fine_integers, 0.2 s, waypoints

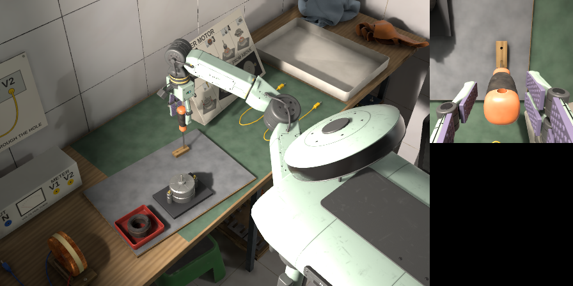R 795 -75 1036, 0 0 -100, 100 -1 0, 55. Base. Camera -247 676 2148, 54 -47 -70, -65 -76 0
79518,-7484,103640,22344,22078,4,5532,0,0,0

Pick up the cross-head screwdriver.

79519,-7484,103640,22346,22080,12,1539,-1,0,0
